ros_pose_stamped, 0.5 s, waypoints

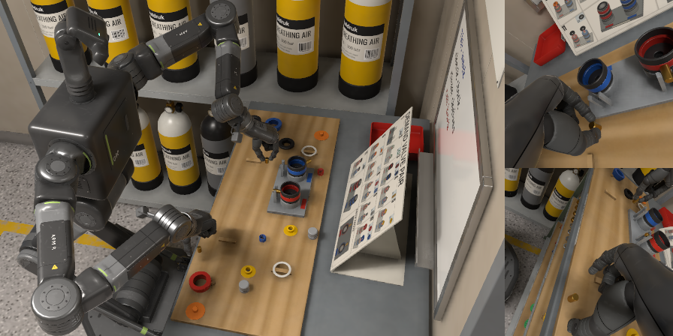R 327 -149 885, 0 0 -100, 21 98 0, 47, tips 15 4 124, 15 89 125, 6 44 74, -10 41 66, -22 39 59. L 452 179 908, 0 0 -100, -95 -31 0, 1, tips 15 -35 124, 16 -60 126, 7 -44 72, -10 -40 64, -21 -39 58. Base. Camera 735 -979 2049, -19 68 -70, 97 23 -5
right_pose: {position: {x: 0.3270, y: -0.1492, z: 0.8846}, orientation: {x: -0.105, y: -0.995, z: 0.002, w: 0.002}}
right_gripper: {position: 0.0468}
right_thumb: {thumb_x: 0.0150, thumb_y: 0.0044, thumb_z: 0.1245}
right_index: {index_x: 0.0150, index_y: 0.0889, index_z: 0.1255}
right_middle: {middle_x: 0.0063, middle_y: 0.0436, middle_z: 0.0742}
right_ring: {ring_x: -0.0097, ring_y: 0.0406, ring_z: 0.0657}
right_little: {little_x: -0.0216, little_y: 0.0395, little_z: 0.0593}
left_pose: {position: {x: 0.4522, y: 0.1792, z: 0.9082}, orientation: {x: -0.810, y: 0.587, z: 0.001, w: 0.002}}
left_gripper: {position: 0.0013}
left_thumb: {thumb_x: 0.0147, thumb_y: -0.0354, thumb_z: 0.1244}
left_index: {index_x: 0.0156, index_y: -0.0598, index_z: 0.1255}
left_middle: {middle_x: 0.0065, middle_y: -0.0436, middle_z: 0.0717}
left_ring: {ring_x: -0.0099, ring_y: -0.0400, ring_z: 0.0636}
left_little: {little_x: -0.0209, little_y: -0.0391, little_z: 0.0576}
base: {forward: 0.0000, left: 0.0000, turn_left: 0.000}

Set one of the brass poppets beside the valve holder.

right_pose: {position: {x: 0.3275, y: -0.1493, z: 0.8843}, orientation: {x: -0.111, y: -0.994, z: 0.003, w: 0.003}}
right_gripper: {position: 0.0474}
right_thumb: {thumb_x: 0.0149, thumb_y: 0.0046, thumb_z: 0.1245}
right_index: {index_x: 0.0150, index_y: 0.0891, index_z: 0.1255}
right_middle: {middle_x: 0.0063, middle_y: 0.0434, middle_z: 0.0746}
right_ring: {ring_x: -0.0097, ring_y: 0.0403, ring_z: 0.0651}
right_little: {little_x: -0.0214, little_y: 0.0393, little_z: 0.0586}
left_pose: {position: {x: 0.4339, y: 0.1792, z: 0.8694}, orientation: {x: -0.809, y: 0.587, z: 0.004, w: 0.001}}
left_gripper: {position: 0.0000}
left_thumb: {thumb_x: 0.0147, thumb_y: -0.0368, thumb_z: 0.1241}
left_index: {index_x: 0.0159, index_y: -0.0584, index_z: 0.1248}
left_middle: {middle_x: 0.0065, middle_y: -0.0435, middle_z: 0.0715}
left_ring: {ring_x: -0.0100, ring_y: -0.0401, ring_z: 0.0634}
left_little: {little_x: -0.0214, little_y: -0.0391, little_z: 0.0581}
base: {forward: 0.0002, left: 0.0008, turn_left: 0.000}
